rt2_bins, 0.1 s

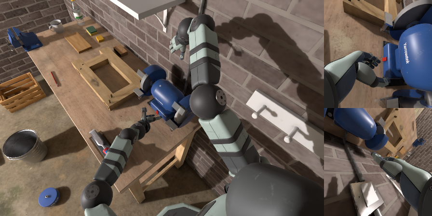R 607 -440 399, 12 -87 -48, 71 42 -56, 36, tips 63 68 74, 22 114 88, 3 120 94, -13 107 94. L 562 -225 84, -12 -93 -35, -76 -14 64, 49, tips 12 -8 104, 18 -70 105, 4 -70 105, -10 -71 102. Camera 181 88 856, 43 -39 -81, -65 -76 2

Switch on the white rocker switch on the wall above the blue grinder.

0 128 128 128 128 128 128 179 129 127 129 128 128 128 128 128 128 128 128 128 128 128 128 128 128 128 98 128 128 128 128 128 128 128 128 128 128 128 128
